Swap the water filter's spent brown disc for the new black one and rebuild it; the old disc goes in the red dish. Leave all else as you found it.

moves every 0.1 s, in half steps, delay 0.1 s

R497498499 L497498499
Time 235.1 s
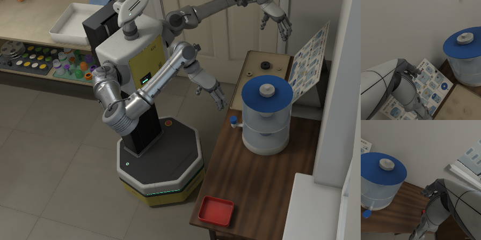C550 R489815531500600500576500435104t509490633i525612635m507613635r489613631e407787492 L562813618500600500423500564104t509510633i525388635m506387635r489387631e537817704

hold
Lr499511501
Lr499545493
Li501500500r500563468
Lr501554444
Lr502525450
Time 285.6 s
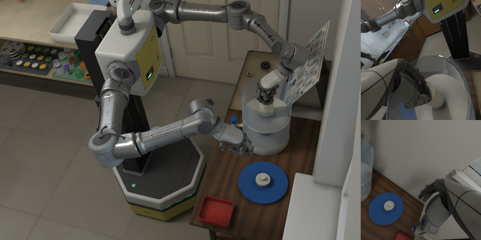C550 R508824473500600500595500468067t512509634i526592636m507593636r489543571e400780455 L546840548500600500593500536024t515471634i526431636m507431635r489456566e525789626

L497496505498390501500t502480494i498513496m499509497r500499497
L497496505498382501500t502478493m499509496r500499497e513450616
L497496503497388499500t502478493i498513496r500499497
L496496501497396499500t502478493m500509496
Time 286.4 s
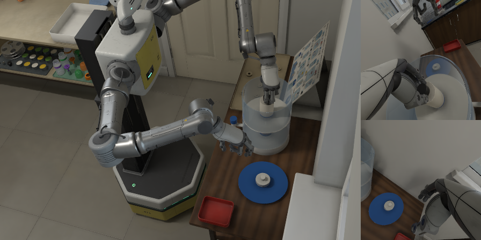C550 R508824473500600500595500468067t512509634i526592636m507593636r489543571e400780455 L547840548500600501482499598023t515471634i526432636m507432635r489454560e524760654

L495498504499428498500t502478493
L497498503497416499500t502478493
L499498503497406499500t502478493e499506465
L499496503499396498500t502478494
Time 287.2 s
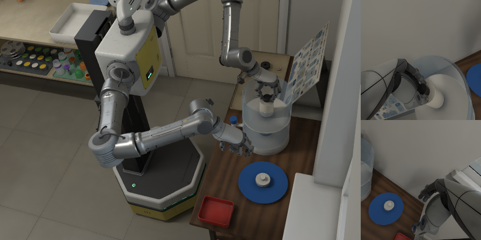C550 R508824473500600500595500468067t512509634i526592636m507593636r489543571e400780455 L547840548499600499400499495023t515472634i526433636m507432635r489454560e512748628

L499496503504382499500t502477493
L499496503504382499500t502477493e465546389
L499496503502382499500t502477493
L496496501502382499500t502477493
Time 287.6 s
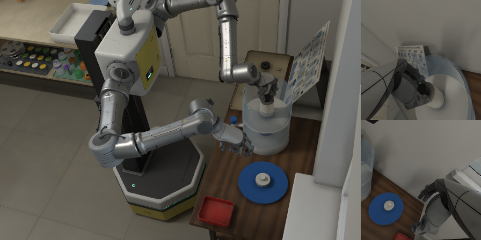C550 R508824473500600500595500468067t512509634i526592636m507593636r489543571e401780455 L547840548500600500429500430023t515472634i526433636m507432635r489454560e507752613

L496498501502396499500t502477493
L496498501503438501500t502477493
Lt502477493m500508497
L499496503500496500500t502477493
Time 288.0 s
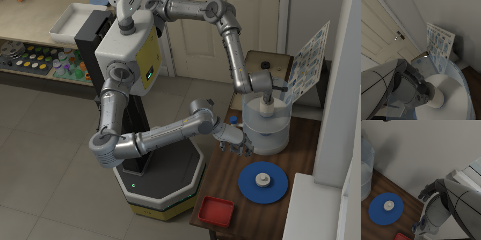C550 R508824473500600500595500468067t512509634i526592636m507593636r489543571e401780455 L547840548500600500480500402023t515471634i526432636m507432635r489454560e504764600

Lt502477493
Lt502477493
Lt501485496i498509497m500505498
Lt500497499i500502499m500501499
L499496503500502500500t500501500i500499500m500499500
hold
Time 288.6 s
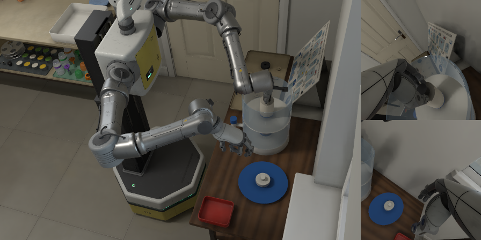C550 R508824473500600500595500468067t512509634i526592636m507593636r489543571e401780455 L547840548500600501480500402026t515473634i527431636m507430635r489454560e503765599

L499498503500502500500t500501500i500499500m500499500
L499498503500504500500
L499498504500518500500t500503500i500497500m500497500e496492501
L499498504500558500500t499506500i499491500m500492500r500502504
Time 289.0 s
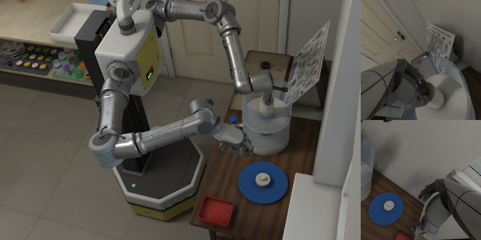C550 R508824473500600500595500468067t512509634i526592636m507593636r489543571e401780455 L547840548500600501475501403029t514474634i527429636m507428635r489454560e503763600

L499496504500596500500t499507500i499489500m500489500r500501506
L497496503498614501500m500493500r500500507e520438573
L495496504498618501500t500501500i500497499r500501506
L495498504498618501500r500501505
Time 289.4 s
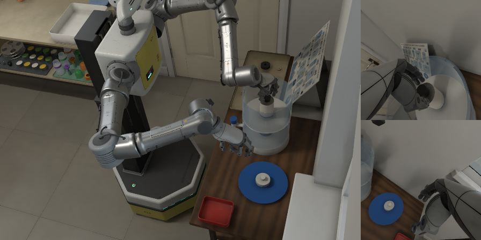C550 R508824473500600500595500468067t512509634i526592636m507593636r489543571e401780455 L547840548500600501416501446045t513481634i526419636m507419635r489455567e507751614

L497498503498618501500r500502504e538476601
L499498503498618501500t500499500
L497498503498618501500e543506610
L496500506499616503500
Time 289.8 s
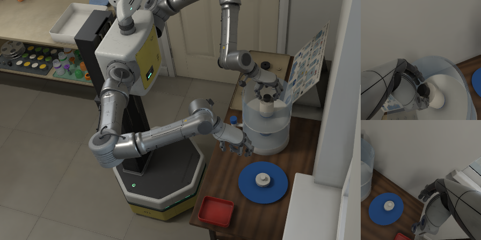C550 R508824473500600500595500468067t512509634i526592636m507593636r489543571e401780455 L547840548501600502401501516044t514479634i526419635m507419635r489457571e512747629

L497498505497614503500e531520593
L499498504497604503500
L499498504497594503500e498490526
L499498503496580501500
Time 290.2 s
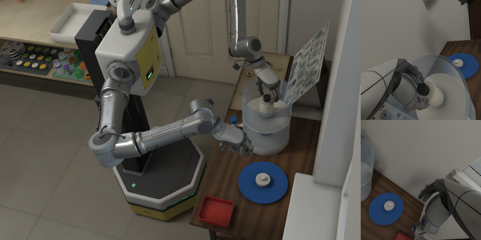C550 R508824473500600500595500468067t512509634i526592636m507593636r489543571e400780455 L546840548500600502440499580044t514479634i526419635m507419635r489457571e518749647

L501494502496566499500e496494495
L500496500497556499500e528548522
L499498503498552501500e553598544
L500500506501558502500e559632546
